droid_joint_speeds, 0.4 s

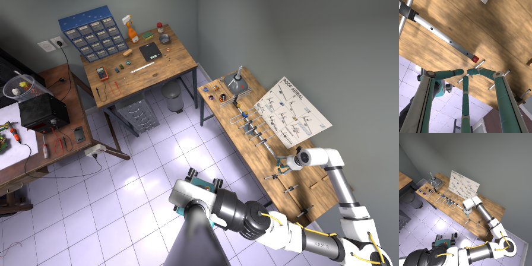R joints 63 90 -63 116 -92 89 -29, 369 -412 112, -1 -2 -100, -57 -82 2, 10, tips 0 -12 199, 10 6 199, -9 6 199. Torso joints 335. Base. Camera 70 9 1035, 34 14 -93, 36 -93 -1

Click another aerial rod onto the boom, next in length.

[-0.14, 0.27, -0.13, 0.13, 0.00, -0.33, 0.46, 0.79, 0.000, -0.011, 0.001, 0.008, 0.004, 0.001, -0.009, 0.005, 0.001, 0.000, 0.000, 0.000, 0.000]
